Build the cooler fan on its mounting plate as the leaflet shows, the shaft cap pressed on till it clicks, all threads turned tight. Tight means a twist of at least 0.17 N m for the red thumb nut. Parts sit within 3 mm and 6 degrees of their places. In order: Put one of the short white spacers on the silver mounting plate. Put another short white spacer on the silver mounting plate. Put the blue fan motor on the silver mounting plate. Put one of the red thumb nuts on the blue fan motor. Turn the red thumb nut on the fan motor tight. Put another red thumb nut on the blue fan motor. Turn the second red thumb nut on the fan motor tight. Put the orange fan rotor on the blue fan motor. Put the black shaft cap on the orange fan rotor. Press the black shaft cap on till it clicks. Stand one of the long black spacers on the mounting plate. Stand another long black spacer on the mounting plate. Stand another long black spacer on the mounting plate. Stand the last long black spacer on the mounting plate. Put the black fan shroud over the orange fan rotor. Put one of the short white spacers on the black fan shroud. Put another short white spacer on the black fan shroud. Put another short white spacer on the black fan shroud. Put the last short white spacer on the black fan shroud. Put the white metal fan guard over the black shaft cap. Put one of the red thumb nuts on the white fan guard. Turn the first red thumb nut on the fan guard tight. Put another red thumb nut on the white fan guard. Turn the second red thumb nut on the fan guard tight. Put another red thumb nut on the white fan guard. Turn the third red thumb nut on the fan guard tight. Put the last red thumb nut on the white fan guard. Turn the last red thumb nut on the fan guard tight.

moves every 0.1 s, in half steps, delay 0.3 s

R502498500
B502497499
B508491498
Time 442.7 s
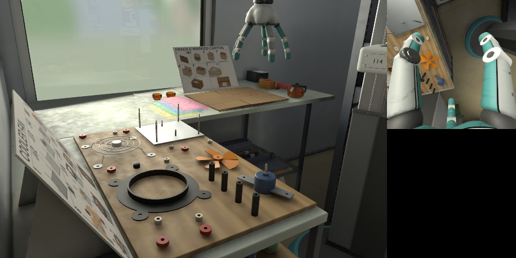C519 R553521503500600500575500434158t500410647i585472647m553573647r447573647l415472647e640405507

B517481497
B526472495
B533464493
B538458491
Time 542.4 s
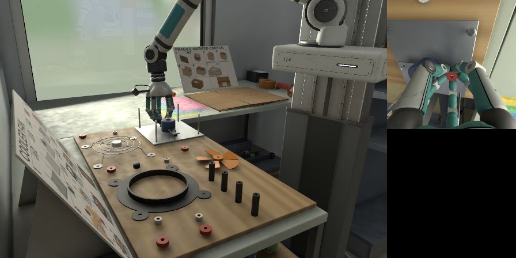C519 R469589546509598485540511591024t500480646i517491645m516513646r491518646l482495646e527450535

R502498498494430511500r501500500
R502498500494422513500i501500500m499501500r499500500l499500500
R502498500494436511500t500499501i502501501m498502501r498500501l499501502
R502498500497466506500m498502501
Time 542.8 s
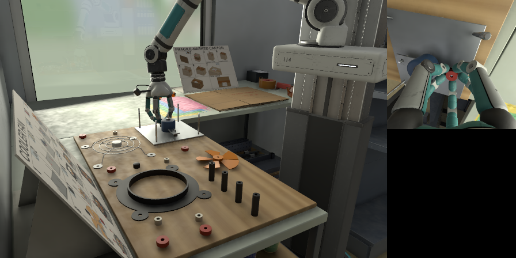C519 R469589546509598485519513597026t500479646i518492645m516515646r490518646l480492645e527450535

Rl500501501
Ri501500500m499501500r499500500
Rt500503500i498501500m497498500r501497500l503501500
Rt500505500i496502500m496496500r502496500l505502500
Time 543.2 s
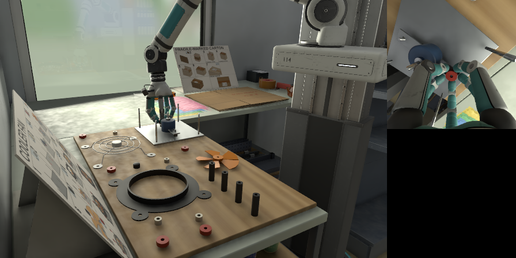C519 R469590546508598485482517597028t500478647i520493646m514517647r488518647l479493647e527450535

Rt500505500r502496500l505502500
Rt500505500i496502501m496496500r500500499l506502500
R502498498t500506497i493503496m495493495r505492495l509503495
Rt500512492i483506489m489485489r511484489l518506488
Rt500515490i479507486m486481485r514480486l522507485
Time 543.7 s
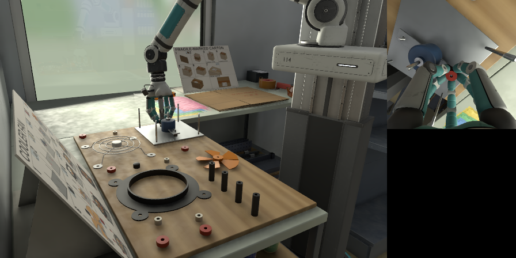C519 R469589546508598485482516597022t500482648i518494647m511515648r488517647l482494648e527450535

Rt500513492i482506489m488483488r513482488l519506488
R502498498500504500500t500515491i481506487m486482485r514481486l521506486
R502498498500510498500t500516490i478507485m485480483r516479484l523507484
R502498498499516496500t500517490i477507485m484479483r516478484l524507484
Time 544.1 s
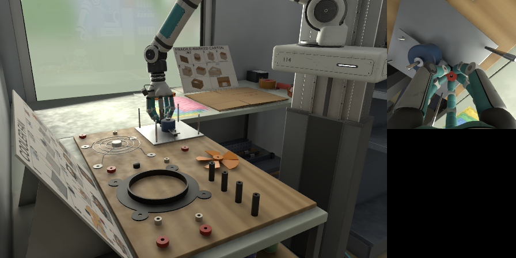C519 R469589546508599485483516597021t500483646i517495646m511514647r488516647l483495647e527450535

R502498498499520496500m484480483l524506484
R502498498498520498500m483481483
R502496498500520498500
R502496498500520498500i478509485m482482483r512476484l524503484
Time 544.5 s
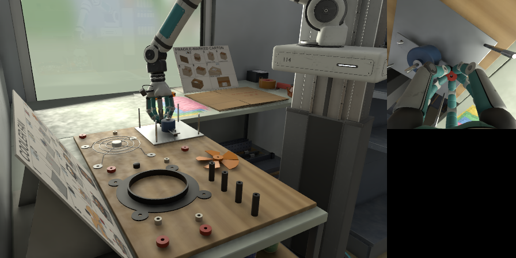C519 R469590546509599486494515599020t500483646i516494646m512513647r490517646l483496646e527450535

R500496498498518498500
R500496500498520498500m480484484r509476484l525500485
R500496500501520496500
R500496500500516498500i478511485m479485484r510479486l525499485
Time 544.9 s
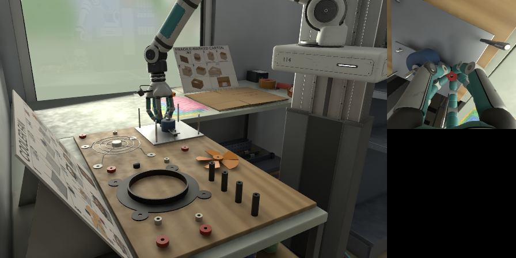C519 R470590546508599485507514599020t500483646i516493646m513512646r493518646l483498646e527450535

R500496500500510498500
Ri479513485m477486484l526498484
R500496500498502500500
hold
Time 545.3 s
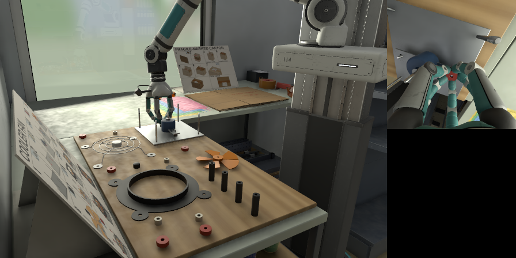C519 R470590546508599485518513598018t500483646i516492646m514511646r492515646l483497646e527450535

Rm476487484r508479486l524502485
Rt500510495i488507492m487491492r505488493l514502492
Rt500501499i499501499m499499499r501499499l501501499
Rt500499500i501500500m501500500r500501500l499500500
Rm500501500r499500500
R502498500t500499500i501500500r499500500l500499500
Rm500501499l500499499
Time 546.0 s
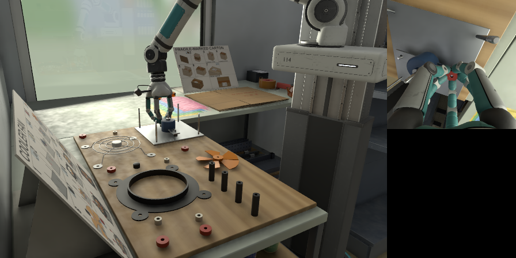C519 R470589546509598485518513597021t500482646i517492646m515512646r492516646l483494646e527450535

Rt500498499i502500500m501502499r498501499l499499499
Rt500498499m501502500r498502499l499499499
Rr498501500
hold
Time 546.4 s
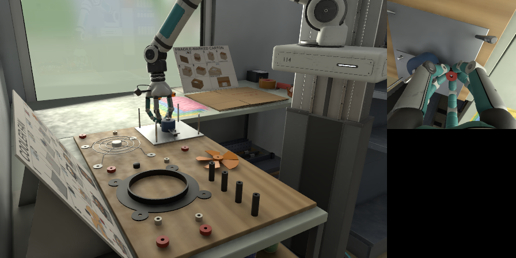C519 R469589546509598485519514597024t500480646i518492646m515513646r491517646l482493646e527450535

Ri501500500m499502500l498500500
Rt500499501i502501501m498503501r499500501l498500501
hold
Ri502501500r499500500
Rm499501500
R502492498r499500500
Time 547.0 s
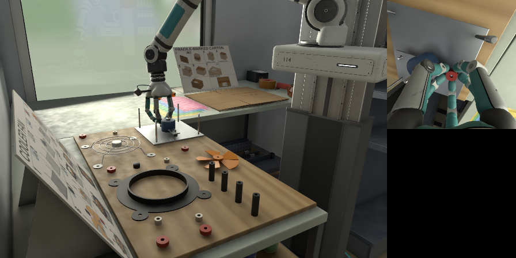C519 R469589546509598484519514597028t500478646i520492647m514517646r488518647l479493646e527450535

R502480500
R502462498t500497500i503499500m502503500r498502500l497500500
R505438497
R509422483502494502500r498502500
R520418461503486505500
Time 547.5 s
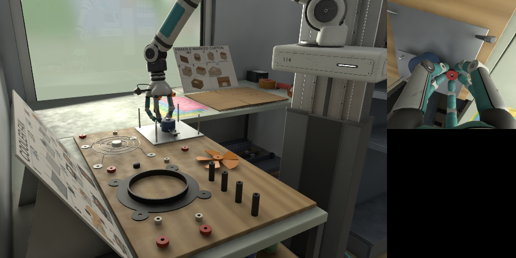C519 R469587546509598484519514597029t500477647i521493646m513518647r487518647l479493647e528447534

R531434434503478505500
R541464411503472507500
R544492402505468507500
R545508398507466507500
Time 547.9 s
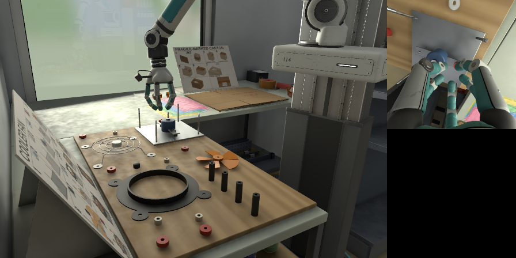C519 R472571540507599487512512599035t500474647i524492646m515521647r485520647l476492647e536433528

R545514398505466507500
R547514398505466507500
R546512400505466507500
R546514400507466505500
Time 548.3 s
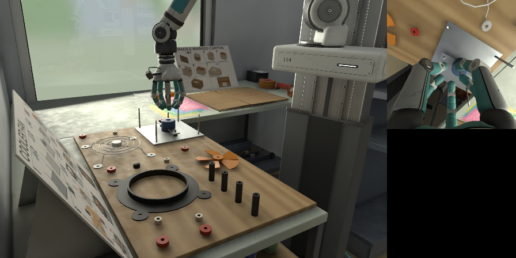C519 R481570519504600492488508599035t500474647i524492646m515521647r485521647l476492647e540426516

R543516408505470505500
R534518424504476503500
R524518451502484502500
R512520478502492502500
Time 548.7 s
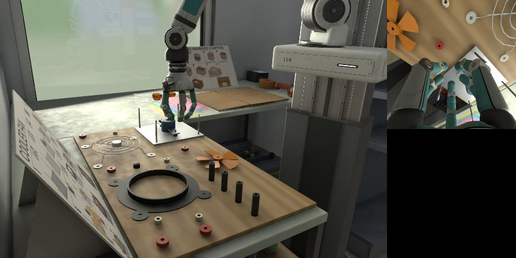C519 R491574498501600498463502593035t500474647i524492646m515521647r485521647l476492647e543424503

R505516497500498500500
hold
R500502502
hold
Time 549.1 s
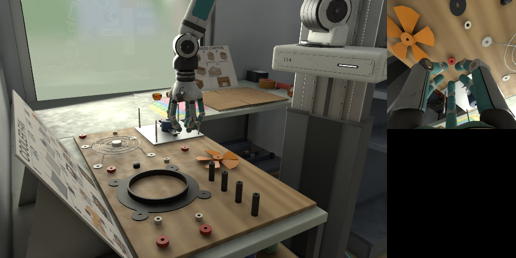C519 R495578489500600500454499589035t500474647i524492646m515521647r485521647l476492647e541426498

hold
hold
hold
R502498502
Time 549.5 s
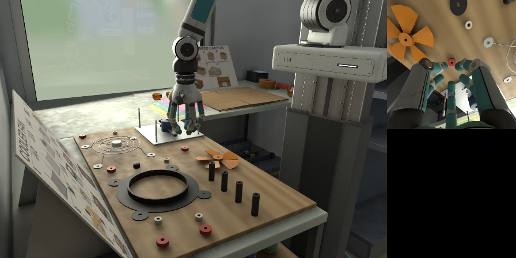C519 R494579489500600500454500589035t500474647i524492646m515521647r485521647l476492647e541426498

hold
R502498502
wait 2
R502510502
R502524502
R500544500
R500556500
R502552500
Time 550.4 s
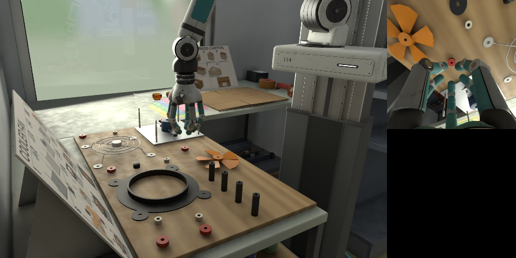C519 R494581489500600500454500589035t500474647i524492646m515521647r485521647l476492647e539428498

R504540503
R502530502
R502520500
R502510500
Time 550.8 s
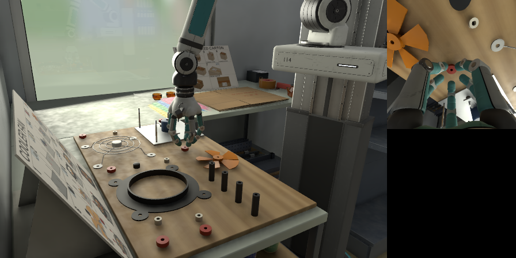C519 R494590489500600500454500589035t500474647i524492646m515521647r485521647l476492647e534434497

hold
hold
Rt500502500i499500500m499499500r501499500l502500500
Rt500506500i496502500m497496500r503496500l505502500
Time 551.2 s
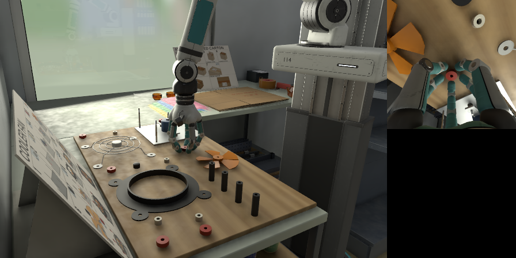C519 R494595489500600500454500589035t500474647i524492646m515520647r485521647l476492647e531438496

Rt500509500i492503500m495493500r505493500l509503500
Rt500505500i490503500m495494500r506492500l506502500
Rt500505500i495501500m496495500r503496500l506502500
Rt500502499i499500499m498498499r501498499l503501499
Rt500505497i495502496m496495496r505495496l507502496
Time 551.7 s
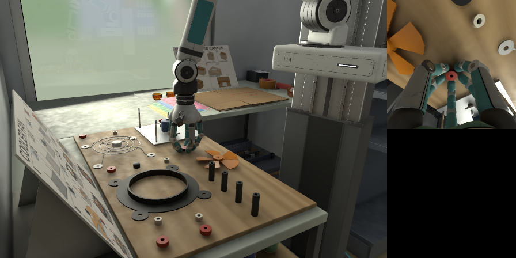C519 R494595489500600500454500589026t500480647i521493647m513517647r487517647l480494647e531438496

Rt500508495i490504494m494491493r508491493l511503493
Rt500509495i488505493m492489492r508490492l512504492
Rm492490493r508490493l511503494
hold
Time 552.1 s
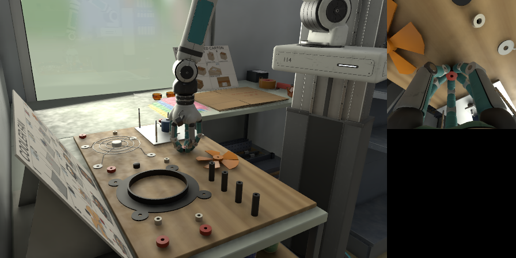C519 R494595489500600500454500589020t500483646i518494646m511515647r489515647l484495647e531438496

Ri489505494r507491494
hold
R502498502
R499490508
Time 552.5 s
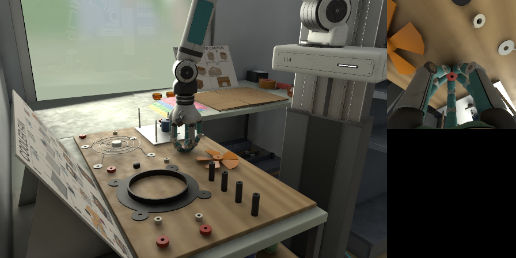C519 R494595489500600500454500589019t500483646i517494646m511514646r489514646l484495646e531438496

R497480518500498500500
R489472541
R481466566500498500500
R474462585500496500500
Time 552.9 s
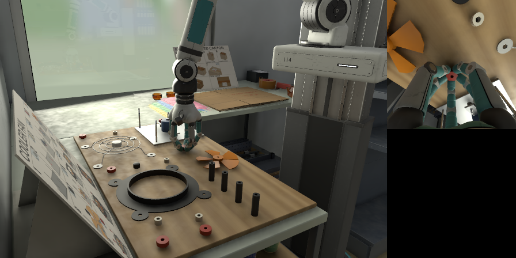C519 R494594491500600500453500589019t500483646i517494646m511514646r489514646l484495646e532436498

R473462593500496500500
R476466587500496500500
R478474573500496500500i489506494m493490494r508491494l511501494
R486490546
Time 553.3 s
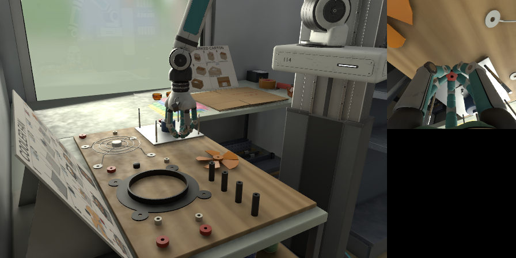C519 R489586507500600499451501587019t500483646i517494646m511514646r489514646l484495646e534432509

R494504523502498500500
R499512508
R502512502
R502506500
